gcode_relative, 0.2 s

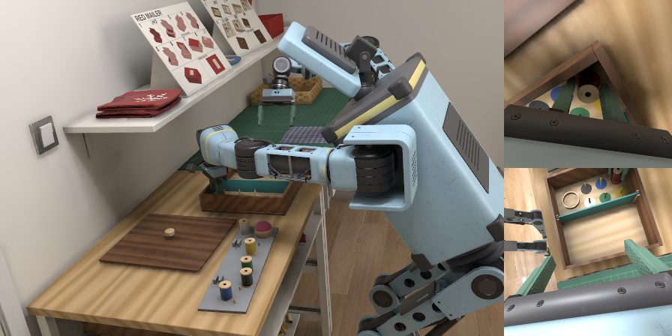R 529 -278 212, -2 56 -83, 100 4 0, 110. L 651 -2 38, 1 0 -100, 76 -65 1, 38. Base. Camera -145 1347 749, 41 -84 -37, -91 -39 -11

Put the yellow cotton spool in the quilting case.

T2 G91 G1 X0.0 Y0.0 Z7.4
